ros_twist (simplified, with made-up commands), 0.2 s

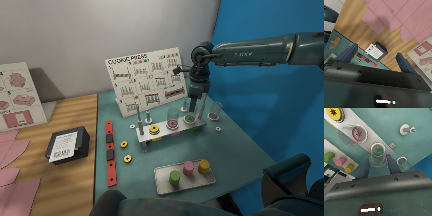R 467 -287 156, 0 0 -100, 81 -59 0, 48. L 431 340 296, 0 0 -100, 88 48 0, 110. Base. Head -19 41. Camera 109 -27 511, 71 -24 -66, -33 -95 0

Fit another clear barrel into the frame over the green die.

right_twist: {linear: {x: 0.000, y: 0.000, z: 0.002}, angular: {x: 0.00, y: 0.00, z: -0.02}}
right_gripper: {position: 0.038}
left_twist: {linear: {x: 0.000, y: 0.000, z: 0.000}, angular: {x: 0.00, y: 0.00, z: 0.00}}
left_gripper: {position: 0.110}
cmd_vel: {linear: {x: 0.000, y: 0.000}, angular: {z: 0.00}}
head: {pan: 0.00, tilt: 0.00}
